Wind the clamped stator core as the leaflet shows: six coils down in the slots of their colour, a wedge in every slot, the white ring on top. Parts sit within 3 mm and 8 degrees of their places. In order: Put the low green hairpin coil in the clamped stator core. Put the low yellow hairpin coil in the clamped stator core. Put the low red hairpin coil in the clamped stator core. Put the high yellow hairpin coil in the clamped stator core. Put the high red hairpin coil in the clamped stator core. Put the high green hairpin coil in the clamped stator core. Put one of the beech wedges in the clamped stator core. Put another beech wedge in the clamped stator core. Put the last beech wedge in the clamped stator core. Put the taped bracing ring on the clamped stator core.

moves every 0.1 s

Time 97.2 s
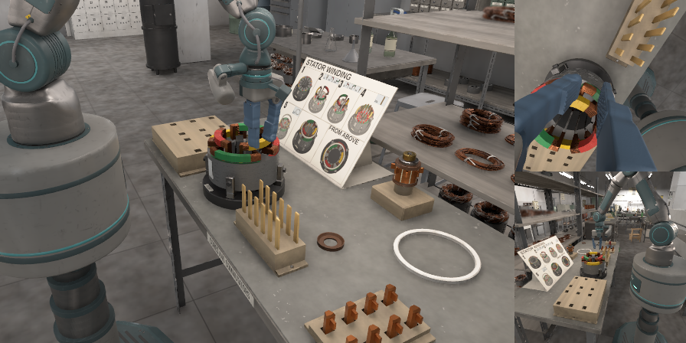C528 R500601469499600502418500442028e438464470

R501519458499512500500
R500520469499509499500
R499518481499506499500
R499510492
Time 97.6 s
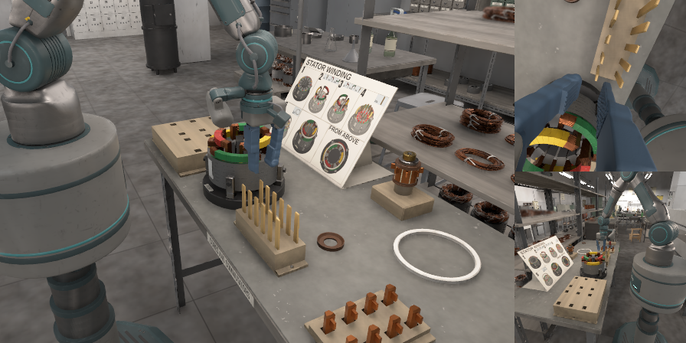C528 R501609457499600502412500453028e443468462

hold
hold
hold
R502505498499500500485
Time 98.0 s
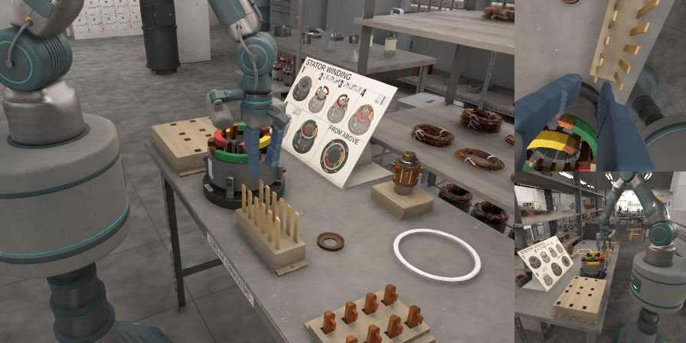C528 R501610456500600501412500453028e444469462

R505512496
R504517497
R502518499
R500518501
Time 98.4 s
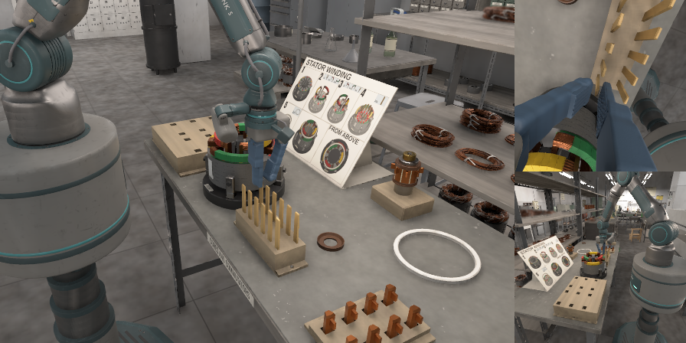C528 R503618455499600500412499453013e450473461

R499514501
R499508501
hold
hold
hold
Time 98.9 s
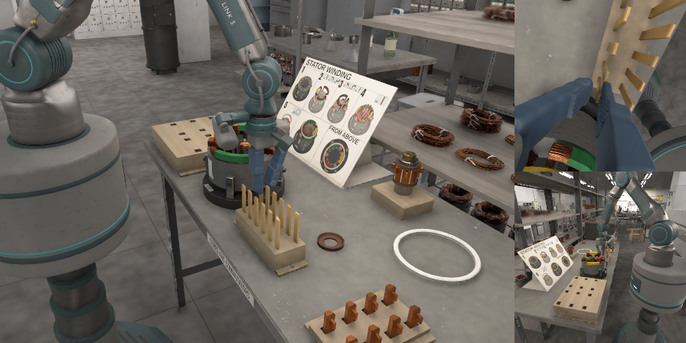C528 R503621456499600500412500453013e452476461

R499498500499500500487
hold
hold
R498499499
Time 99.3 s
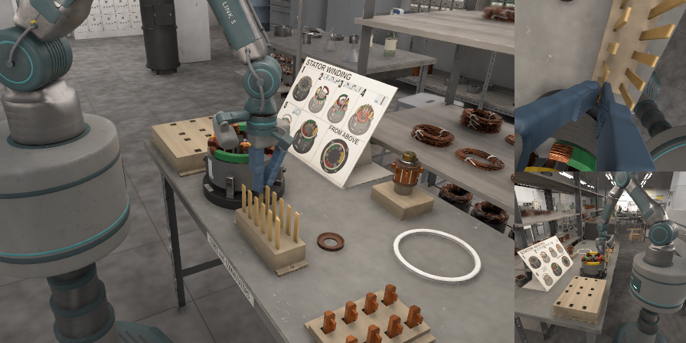C528 R503621456499600499412499453003e452476462

hold
hold
R499493500
R499481500
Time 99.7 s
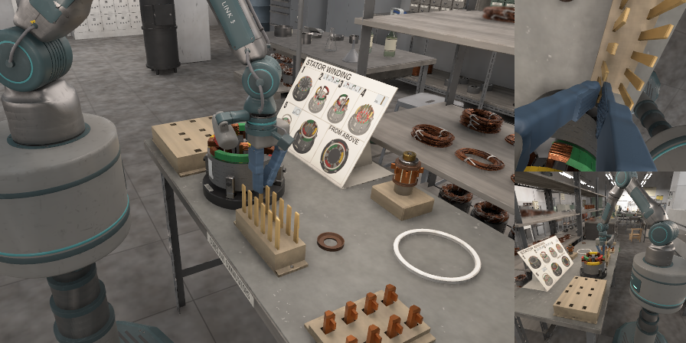C528 R503620456499600500412499453003e452476462

R498467500
R498456501
R498450504500498500500
R498449509500494500500
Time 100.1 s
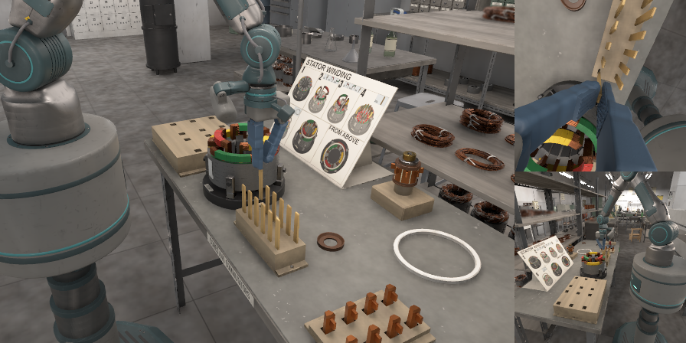C528 R503603456500600499412500452003e441466463

R496452517501490500500
R494457525501486501500
R492462532500482501500
R490467538500478501500
